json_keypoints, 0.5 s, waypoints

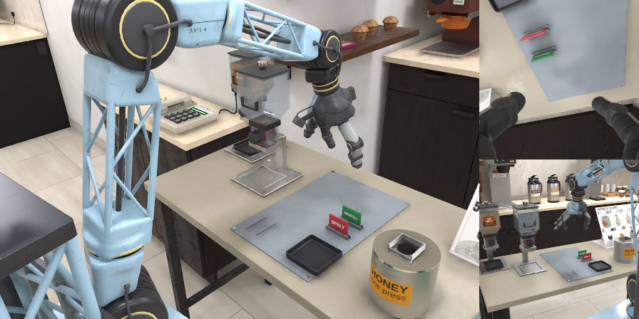R 671 -117 207, 25 -14 -96, 50 87 0, 91, tips 0 -58 176, 30 123 158, 0 56 178, -30 119 162. Base. Camera -205 -549 697, 66 59 -47, 64 -77 -6
{"arm": {"points": [640.3, -100.5, 322.2, 643.1, -165.5, 207.1, 698.1, -69.1, 207.5], "thumb": [0.0, -58.3, 175.9], "index": [30.3, 123.2, 158.4], "middle": [0.0, 56.0, 178.1], "ring": [-30.3, 118.8, 162.1]}, "base": [0.0, 0.0, 0.000]}

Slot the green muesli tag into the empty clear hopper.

{"arm": {"points": [608.2, -152.8, 197.2, 644.3, -215.3, 86.3, 662.1, -105.2, 86.1], "thumb": [0.0, -57.0, 175.9], "index": [30.3, 124.5, 157.1], "middle": [0.0, 54.7, 178.1], "ring": [-30.3, 125.1, 156.7]}, "base": [0.1, 0.0, 0.000]}
